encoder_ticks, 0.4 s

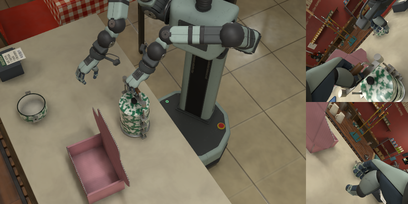R joints 160 17 12 119 38 -4 13, 499 -291 208, 1 -2 -100, 87 -50 2, 35, tips 12 15 104, 18 63 105, 3 63 105, -11 64 102. L joints 137 2 69 95 54 -10 -15, 484 -86 251, 0 0 -100, -90 43 0, 0, tips 11 -40 101, 18 -39 104, 4 -39 103, -10 -35 101. Torso joints 728. Base. Camera 1318 426 1574, -51 -26 -82, -48 88 2
3873,2238,2188,3403,2482,1999,2200,35,12,15,104,18,63,105,3,63,105,-11,64,102,3606,2069,2836,3123,2658,1932,1872,0,11,-40,101,18,-39,104,4,-39,103,-10,-35,101,728,0,0,2048

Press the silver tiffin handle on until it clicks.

3872,2238,2188,3403,2482,1999,2200,35,13,15,104,18,64,105,3,64,105,-10,63,102,3604,2067,2835,3120,2657,1933,1871,0,22,-74,76,15,-11,84,4,-30,96,-9,-33,99,728,0,0,2048
